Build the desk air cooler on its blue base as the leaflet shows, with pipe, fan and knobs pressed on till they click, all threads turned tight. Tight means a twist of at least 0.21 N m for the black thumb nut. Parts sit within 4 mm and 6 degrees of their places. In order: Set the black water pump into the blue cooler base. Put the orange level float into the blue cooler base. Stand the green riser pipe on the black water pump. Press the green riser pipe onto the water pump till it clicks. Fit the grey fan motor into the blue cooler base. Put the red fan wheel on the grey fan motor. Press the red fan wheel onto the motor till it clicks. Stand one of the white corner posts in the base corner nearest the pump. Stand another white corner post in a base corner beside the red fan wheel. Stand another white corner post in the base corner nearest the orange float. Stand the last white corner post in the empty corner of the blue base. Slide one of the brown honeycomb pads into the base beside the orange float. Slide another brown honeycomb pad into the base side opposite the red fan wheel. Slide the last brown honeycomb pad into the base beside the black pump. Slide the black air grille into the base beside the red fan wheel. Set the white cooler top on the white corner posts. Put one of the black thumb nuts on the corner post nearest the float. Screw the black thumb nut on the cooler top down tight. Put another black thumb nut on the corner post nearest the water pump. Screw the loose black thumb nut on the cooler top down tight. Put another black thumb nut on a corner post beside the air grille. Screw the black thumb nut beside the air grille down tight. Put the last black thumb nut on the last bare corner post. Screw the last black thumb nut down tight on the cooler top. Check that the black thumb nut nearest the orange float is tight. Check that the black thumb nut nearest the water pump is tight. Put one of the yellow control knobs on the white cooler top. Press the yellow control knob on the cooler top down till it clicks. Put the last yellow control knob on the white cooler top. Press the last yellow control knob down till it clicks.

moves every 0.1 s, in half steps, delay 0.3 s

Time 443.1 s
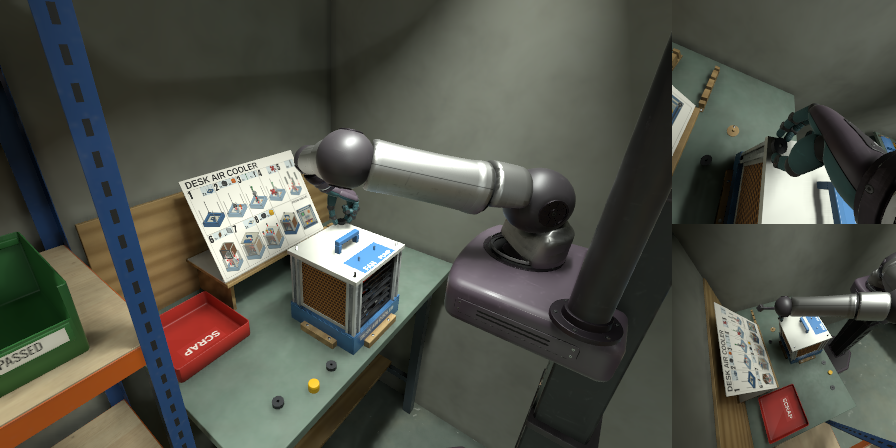C527 R506622495500600500586500551025t515526625i523566625m506567625r490540566l479539560e507545396

R503500502499614502500t501508498i499496499m500498499r500500499l500500499
R503500499499634502500t502516496i499493498m500495497r500500497l500500497
R503500499498642499500t502518495i499491497m499492497
R505498499497646501500r500500497l501501497
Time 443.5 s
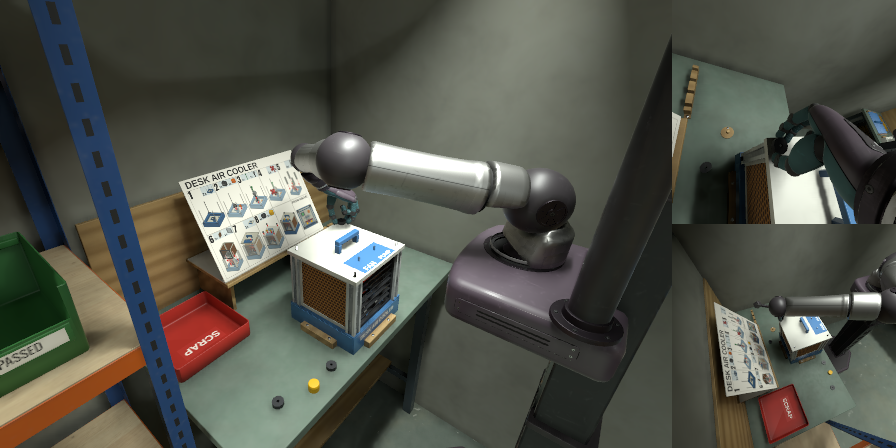C527 R506622495499600500596501527023t515527624i524564626m507565626r490540566l479539560e506547401

R505498499497646501500m500492497r500500497l501501497e543496641
R505498499497648501500e556464630
R505498499497648501500t503517495r500500497l500500498e565442617
R504496500497648501500e566432599
